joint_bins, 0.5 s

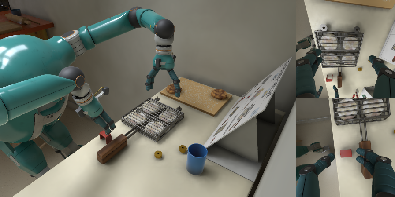R joints 130 71 -85 126 -78 63 -78, 429 -55 78, 10 33 -94, 95 -30 0, 53, tips 0 -36 145, 12 34 147, -12 35 147. L joints 131 71 -85 92 -69 83 35, 568 176 132, 8 -17 -98, 96 -23 12, 119, tips 0 68 145, 12 -67 147, -12 -68 147. Torso joints 347. Base. Camera 832 -554 608, -34 76 -56, 91 41 0

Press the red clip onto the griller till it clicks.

111 122 119 130 104 116 132 109 128 128 128 128 128 128 128 128 128 128 127 128 127 128 128 128 239 128 128 128 128 128 128 128 128 128 128 128 128 128
